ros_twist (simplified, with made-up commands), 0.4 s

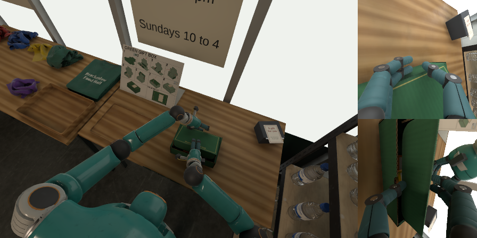R 490 -32 111, 73 22 -65, 62 19 76, 49, tips 0 -32 145, 12 35 147, -12 34 147. L 638 -29 84, 38 -54 -75, -17 -84 52, 19, tips 0 18 146, 12 -18 147, -12 -17 147. Base. Camera 128 -106 904, 51 23 -83, 44 -90 2

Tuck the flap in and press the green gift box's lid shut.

right_twist: {linear: {x: -0.004, y: -0.001, z: 0.000}, angular: {x: -0.02, y: 0.10, z: 0.02}}
right_gripper: {position: 0.033}
right_thumb: {thumb_x: 0.000, thumb_y: 0.014, thumb_z: -0.003}
right_index: {index_x: 0.000, index_y: -0.001, index_z: -0.001}
right_middle: {middle_x: 0.000, middle_y: -0.008, middle_z: -0.004}
left_twist: {linear: {x: 0.000, y: 0.000, z: 0.000}, angular: {x: 0.00, y: 0.00, z: 0.00}}
left_gripper: {position: 0.020}
left_thumb: {thumb_x: 0.000, thumb_y: 0.000, thumb_z: 0.000}
left_index: {index_x: 0.000, index_y: 0.000, index_z: 0.000}
left_middle: {middle_x: 0.000, middle_y: -0.003, middle_z: 0.004}
cmd_vel: {linear: {x: 0.000, y: 0.000}, angular: {z: 0.000}}
